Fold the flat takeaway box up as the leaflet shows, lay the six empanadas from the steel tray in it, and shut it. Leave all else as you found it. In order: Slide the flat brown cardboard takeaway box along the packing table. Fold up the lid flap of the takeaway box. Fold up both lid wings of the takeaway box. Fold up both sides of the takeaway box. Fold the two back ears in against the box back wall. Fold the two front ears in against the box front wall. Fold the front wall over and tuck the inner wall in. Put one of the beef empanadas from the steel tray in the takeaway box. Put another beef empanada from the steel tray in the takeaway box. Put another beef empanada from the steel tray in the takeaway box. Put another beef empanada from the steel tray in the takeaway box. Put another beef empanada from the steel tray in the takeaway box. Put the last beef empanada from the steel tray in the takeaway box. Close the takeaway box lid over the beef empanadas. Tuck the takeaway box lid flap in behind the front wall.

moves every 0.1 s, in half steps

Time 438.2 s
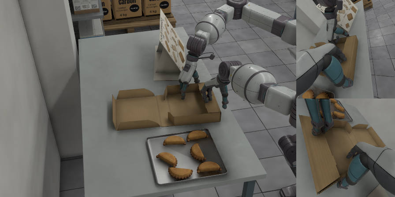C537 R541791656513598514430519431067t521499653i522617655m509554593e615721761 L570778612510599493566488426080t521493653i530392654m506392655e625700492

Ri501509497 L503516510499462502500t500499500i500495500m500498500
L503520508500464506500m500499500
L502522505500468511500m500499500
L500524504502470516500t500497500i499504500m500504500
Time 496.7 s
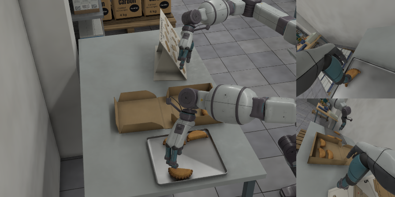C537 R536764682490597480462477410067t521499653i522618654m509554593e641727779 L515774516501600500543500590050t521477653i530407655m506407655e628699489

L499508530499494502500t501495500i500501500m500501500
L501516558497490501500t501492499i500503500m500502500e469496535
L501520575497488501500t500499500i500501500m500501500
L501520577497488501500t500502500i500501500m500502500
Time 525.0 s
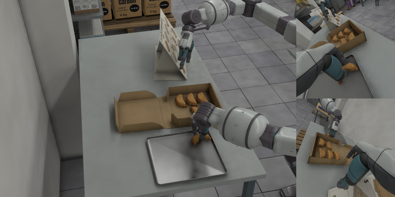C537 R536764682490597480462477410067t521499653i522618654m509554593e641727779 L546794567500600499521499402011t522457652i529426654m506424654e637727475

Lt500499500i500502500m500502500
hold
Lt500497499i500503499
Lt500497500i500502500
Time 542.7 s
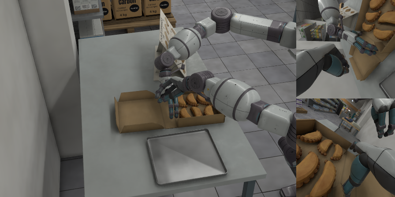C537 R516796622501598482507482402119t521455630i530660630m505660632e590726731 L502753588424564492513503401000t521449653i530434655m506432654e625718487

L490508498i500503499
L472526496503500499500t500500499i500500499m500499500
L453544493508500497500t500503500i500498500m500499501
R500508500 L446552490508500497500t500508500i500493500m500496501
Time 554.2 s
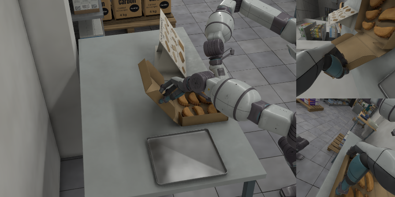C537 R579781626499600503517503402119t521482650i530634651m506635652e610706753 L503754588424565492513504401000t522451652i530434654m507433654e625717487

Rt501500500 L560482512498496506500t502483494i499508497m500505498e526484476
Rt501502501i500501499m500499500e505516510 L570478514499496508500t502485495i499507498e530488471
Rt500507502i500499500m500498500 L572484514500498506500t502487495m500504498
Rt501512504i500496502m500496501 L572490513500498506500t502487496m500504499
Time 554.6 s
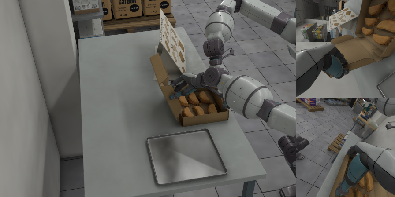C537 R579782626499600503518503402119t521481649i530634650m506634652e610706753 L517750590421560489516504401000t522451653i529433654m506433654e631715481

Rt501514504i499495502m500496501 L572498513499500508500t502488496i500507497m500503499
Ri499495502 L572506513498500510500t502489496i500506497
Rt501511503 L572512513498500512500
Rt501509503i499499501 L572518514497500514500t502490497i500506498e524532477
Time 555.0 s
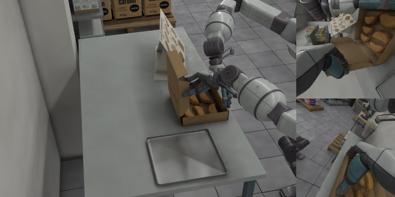C537 R579781627499600503518503402119t520483650i530631652m506630653e610706753 L532749593416554489516504401000t521451652i530433654m506432654e637721475

Rt501507502i499500500m500501500 L569524511496498516500e520538482
Rt501505502i499501500m500502500 L566530512495498518500e517548483
Rt501504501 L562534511495500518500e516554487
Rt501502501i500502500 L552534509498500516500e515552489
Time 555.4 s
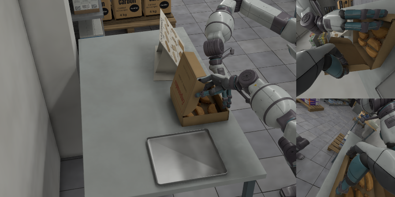C537 R579781627499600503518503402119t520483650i530631652m505632653e610706753 L546753595410542487516503401000t521451653i530432655m506432655e641730471

Rt501502500m500502499 L536526505498500510500
L504504500500500500500
Rt501502500i499501499 L470486495502500490500
L441474492503500482500
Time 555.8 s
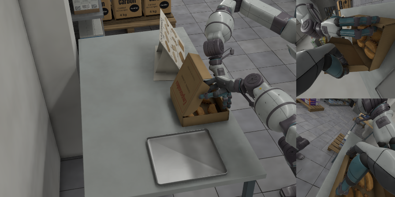C537 R579781626499600503518503402119t520482649i531632652m505634652e610706753 L548754595409540487516504401000t521451653i530433654m506432655e642732471

L428472487504500478500
Rt501503501i499500500 L428476487503500480500e480442520
Rt501506503i499498501m500499501 L440484490503500482500e482450519
Rt501507503m500498501 L457488494502500488500e489464513
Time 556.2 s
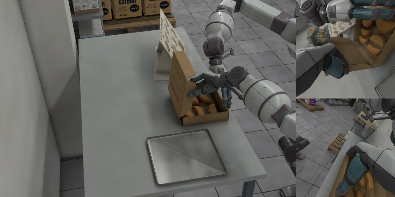C537 R579782626499600503518503402119t520482650i531632652m505633652e610706753 L535750593416553488516503401000t521451653i530433654m506432655e638721474

Rt501506502 L474494496e492482510
Rt501504501i499500500m501500500 L487498499501500498500e497494503
Rt501503501
Rt501503501i499501500
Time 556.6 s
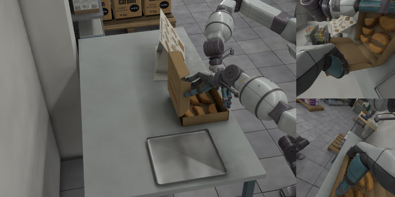C537 R579781626499600503518503402119t521482650i531632652m506633653e610706753 L532749593418555488516504401000t522452653i530433654m506432655e637718476

Rt501502501m500501500
Ri499501499
Rt501502500
L497504501
hold
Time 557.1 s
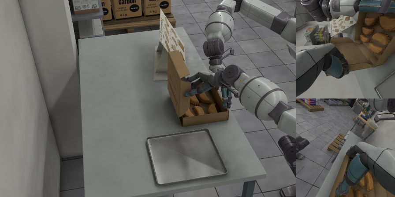C537 R579782626499600503518503402119t521481649i531632652m506633653e610706753 L532749593418555488516504401000t522452653i530433654m506432655e637718476

hold
R497480503t501503501i499500500
R493444508t501501501i499502500m500502499 Lt503483494i499510496m500506497
R479406526496506494500t500496498i500505498m500505497 Lt504473488i499517493m500510495
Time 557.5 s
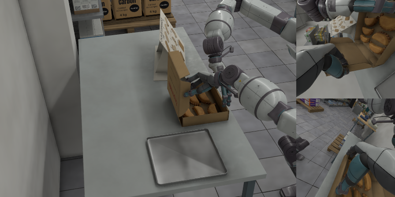C537 R578776627499600501518502402119t521483650i530633651m506634653e611705754 L531749593418555488516504401000t522451653i530433654m506432655e637718476

R465388547498510493500t500492495i500508495m500508495e531502531 L500502500t505471487i499518492
R456380558499512491500t500492495m500507495e528516532 Lt505470487i500519492m501511495
R452380563499514491500t500495497m500504497
R447382561499514491500e516502515
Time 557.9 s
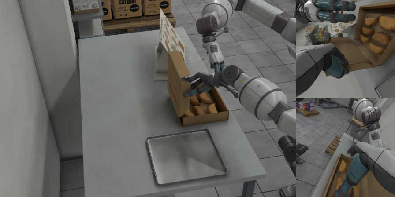C537 R570752638505600500510499400119t521475645i530641647m506642647e618707760 L531749593417555488516504401000t523451653i533434654m506433654e637718476

R442384557502514490500t500501501i500498501m500498501e504492501 Li496517492
R431390557500516489500t500505504i500495504m500495504e496492494
R419394555497518490500t500509505i500492505m500492505e486494486
R410402551496520488500t500511506i500490506m500490506
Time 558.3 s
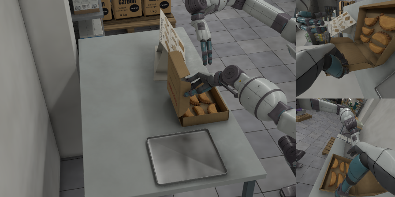C537 R557729650511599496498497400119t521479648i530637650m506637651e618706760 L532749593417555488516504401000t522451653i531434654m506433655e637719476

R402412544496520488500t500511505i500489505m500489504
R395436529498520489500t500511503i500489503m500489502e460472453
R387464510499520487500t500511502i500489502m500489501e452474441
R380490495499520485500i500490500m500489500e439478425
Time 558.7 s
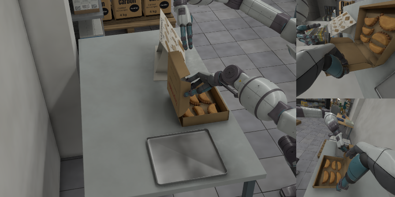C537 R536715657520598491483494402109t521493653i530622655m506623655e610702751 L532749593417555488516504401000t522451653i531434654m506433655e637719476

R376510483500518483500t500502500i500491500m500489500e434490415
R382524479499518485500t500503500i500491500m500489500e435496413
R396536480499516487500t500506500i500490500m500495500e443506420
R434560488501510492500t500509500i500497500m500495500e466520455
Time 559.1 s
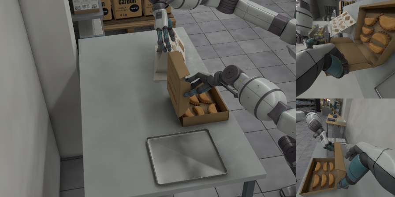C537 R513718654531594486471495404091t522499654i530610655m506611655e596701734 L531749593417555488516504401000t522451653i531434654m506433655e637718476

R472584494t500510500i500497500m500496500e486532492 Lt503477491i498514494m500508496
R498584499502502501500t500501500m500498500e505538521 Lt501492498i499505499m500503499
R507568503t500510500i500490499m500495499e511532528 Lt500501500i501500500m500499500
R515536499t500501500i500500499m500499500e512516524 Li501499500
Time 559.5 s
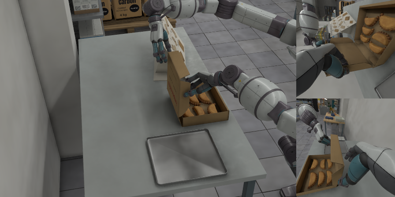C537 R510734653532594486469496405079t521506654i530605655m506607654e595708735 L531749593417555488516503401000t522452653i530433655m506432655e637718476

R518516498t500503500i500501500e514504520 L501502496t500498499i500501499m500501499
R513502499 L506502496t501498500i500501500m500501500
R506496500 L513498494t501500500i500499500m500499500
L527500495t501504499i500495499m501495499
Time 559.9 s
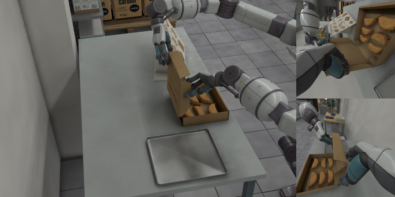C537 R513736653531594486469496405077t521509654i530606655m506606655e597708738 L533750592417555488516504401002t522453653i531432655m506431655e638719475

L543500495t500509499i500490499m500489499
L561498491500498494500t500513500i499487500m500487499
L568494483504494484500t499513501i499488501m499488500
L546486468508484469500t499511500i499490500m500491500
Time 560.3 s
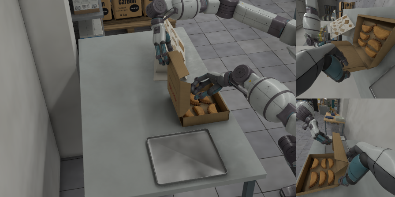C537 R513736653532594486469496405077t521509654i530606655m506606655e597708738 L544749590420559487518504402027t522465653i530419654m506417654e643719471

Re500502500 L518478453512476451500t499511500i500490500m500491500e516446498
L499472446514472441500t500511500i500489500m500490500e507444505
L493470446516472440500e498458510
L484472453522472442500e488474515
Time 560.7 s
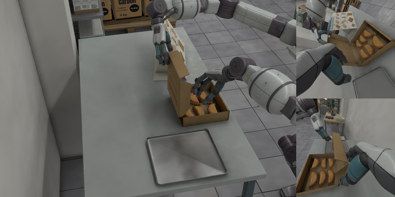C537 R513736653532594486469496405077t521509654i530606655m506606655e597709738 L547746579450585483537503407051t521478653i530406654m506406654e646709471

L470472461527472446500e480484518
L458476471533474448500
Ri501499500 L448476478537474452500
L446480479539472455500
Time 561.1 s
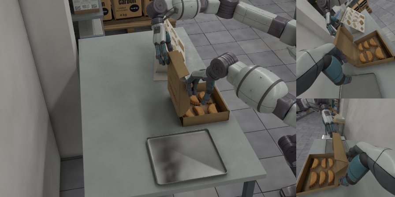C537 R513736653531594486469496405077t521509654i530606655m506606655e597709738 L541741573487599498555506417054t521479653i530405654m506405654e640709475

Ri501499499 L446482479539472455500
Ri500500499 L444484483536474456500e462516526
L439486492531478463500e459510534
L435492518519486477500e453502544
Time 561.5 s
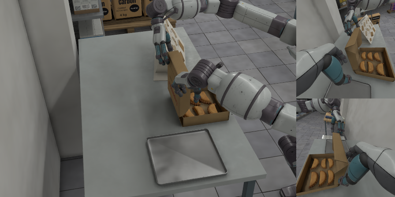C537 R513736653531594486469496405076t522509654i530606654m506606655e597708738 L531737571517596525571506430054t521479653i530405654m506405654e632713481

L437500547508494490500
L459498574
Ri500500501 L485500584
L502500569e483486523
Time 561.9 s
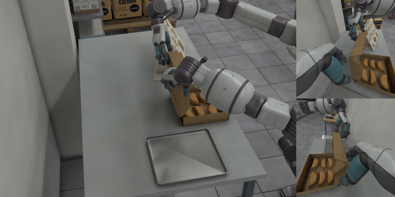C537 R513736653532594486469496405077t522509654i530607654m506606655e597709738 L522737584521593529573504432054t521479653i530405654m506405654e622713491

L503500544e492488514
L501500520499498502500e495492507
Le499498502
L500500500
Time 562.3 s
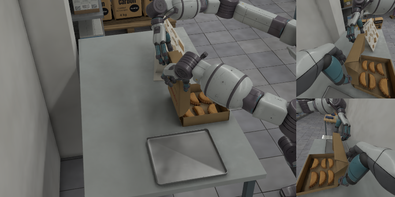C537 R513736653532594486469496405077t522509654i530606655m506606655e597709738 L522737590520594528574504432054t521479653i530405654m506405654e621711494

hold
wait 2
L500498500
L503498499
hold
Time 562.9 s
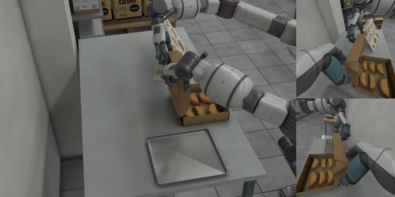C537 R513736653532594486469496405077t522509654i530606655m506606655e597709738 L522737590520594528574505433054t521479653i530405654m506405654e621711493

hold
hold
Ri499500500
hold
R506500489 L505500510
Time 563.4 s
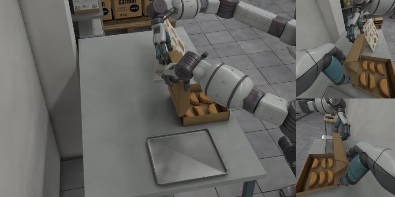C537 R513736653532594486469496405077t522509654i529606655m506606655e597709738 L523737590520594528574505433054t521479653i530405654m506405654e621711493

R515500478 L512498526500502500500
R524500477497500501500 L518500531501502503500
R527502485i501499500 L524502526502502505500
R530502490495500502500 L528502517504502506500
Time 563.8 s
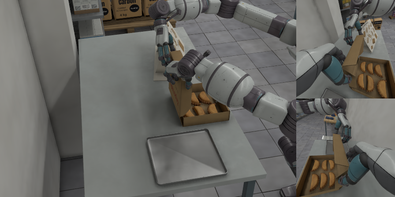C537 R516736650531594485469495405077t521509654i529606655m506606655e598709740 L525737595519594528573506432054t521479653i530405654m506405654e621711493

R532502489493500502500m500499500 L528502515506502507500
R533504491490500503500t500506500i500497500m500498500 L529504513508502507500
R537506493490498503500t501511500i500495500m500496500e522510532 L533506515508502507500e521510474
R549512501488496504500t501513500i500494500e531514542 L546514515511504511500e531516465
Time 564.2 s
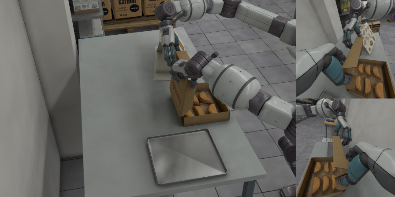C537 R524737647529594480469489405075t521509654i529603655m506604655e603712746 L532737598514593533571513431056t521481653i530405654m506405654e625713488

R564518507483492504500m500497500e541526554 L563520513516508515500t501498500
R573526511481490504500t500507500m500497500e549540562 L573530511518510515500t501497500
R573530511481490504500t499503500i501498500m500499500e547538556 L573532511519512518500
R564536512484488502500t499502500i501500500 L563536509518512515500t500496500
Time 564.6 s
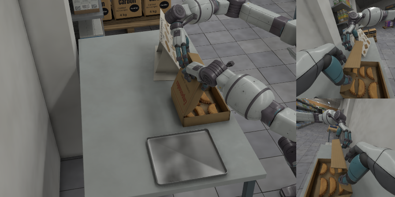C537 R538741649526592471475477406068t523513654i529601655m506601655e613718758 L546742601505591542564529429056t522481653i530405654m506405654e634721477

R552536509484488502500t499501500 L553536507517514513500
R538530506487490501500t499501500m500501500 L536530505512512509500t500495500
R525520503492492499500t499501500i501501500 L522522504509508505500
R512510502t499501500 L512510502
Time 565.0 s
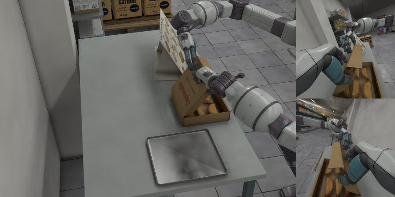C537 R546747650527590465482469407071t522511654i529603655m506602655e618724764 L554748603502587549556540428055t521480653i530405654m506405654e640731472

L504504501503502499500t500496500
Lt500496500
hold
Rt500502500m500501500
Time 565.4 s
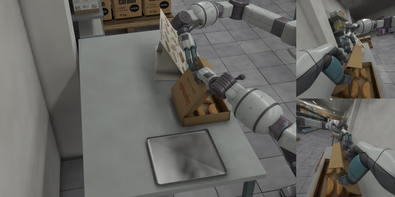C537 R547748651527589465482469407072t521510654i529603655m506602655e619724764 L555748603502587550556541427054t521479654i530405654m506405654e640732472

hold
R504506500499498502500 L504506501502502501500
R523526502495490502500t500502500 L523526502507510505500
R539546504491484501500e515522512 L539548504510518508500t501497499e519558488
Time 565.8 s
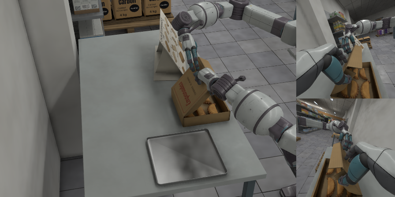C537 R549749651527589464485467407073t522509654i529604655m506603655e619725765 L557750603503586551553543427054t521479654i530405654m506405654e641735472

R543556506489482500500e515524512 L544558504512522509500e517568494
R538554508491482501500t500502500e510520508 L538554502511524506500t501499499i500498500m500498500
R530552511496482500500t500501500i500502500m500502500 L530550499507524503500t501504500i500495500m500495500
R522546515498484499500t500498500i500505500m500506500 L524544494503524499500t501505500i500495500
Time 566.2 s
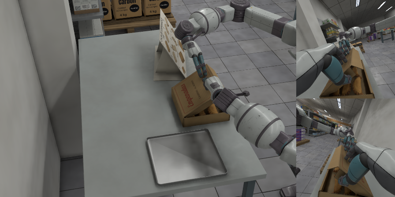C537 R557760652531587463497462408075t522509654i530605655m506603655e622730768 L565761604507582556538550422056t522479653i530403654m506403654e644748471

R514540518503484499500t500496500i500506500m500508500 L518540487495522496500t501505500
R509532523505486498500t500496500i500505500 L513532483493520495500t500503500i500499500
R505518515i500503500 L509520488495514496500t499502500
R502508505m500501500
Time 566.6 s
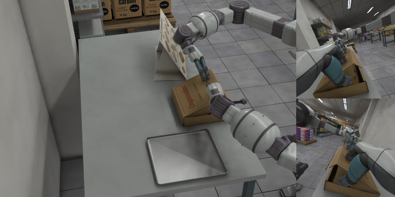C537 R559767656535588467505463407086t521505654i530612655m506611655e622732767 L569768601516584552529547416064t522484653i530399654m506400654e643753472

Ri501500500
Ri500499500
R498496499 L502498501496496500500t500502500i500499500m500498500
R491484501 L506496502480482503500t500506500i500495500m500494500
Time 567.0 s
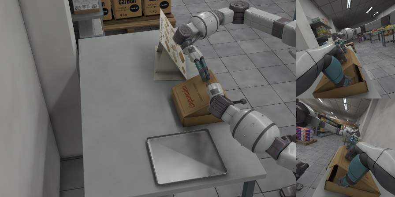C537 R559767656535588467505463407086t521505654i530611655m506611655e622732767 L569768601516584551529546416065t521485653i530399654m506400654e643752472

R487470501 L511492504464468504500t500509500i500491500m500491500
R484462502 L518486505456460504500t500509500i500489500m500492500e507372481
R482464502e486484491 L518486505453458506500i500492500m500495500e500368494
R482464502 L515488506455460506500e487380512
